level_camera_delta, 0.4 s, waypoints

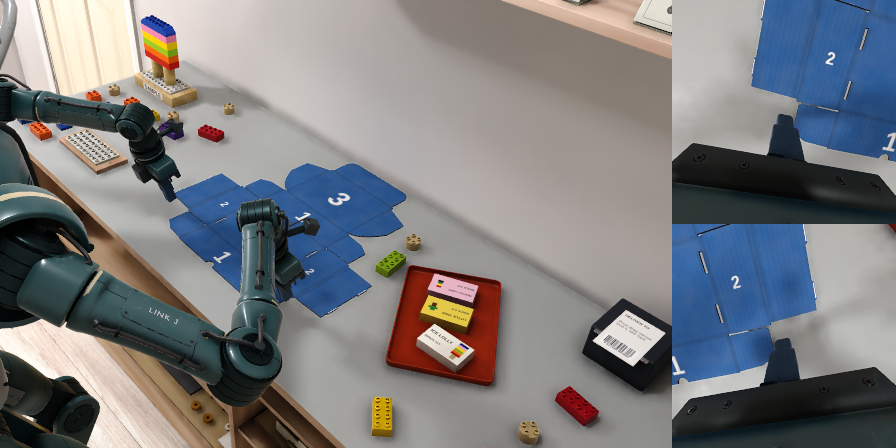R -64 907 963, 19 97 17, 67 0 -74, 0. L -337 905 1268, 19 97 17, 67 0 -74, 0. Base. Camera 954, 2 61 79, 100 -3 0

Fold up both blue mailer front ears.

R497536502500500500500 L502534498500500500501 B500500500
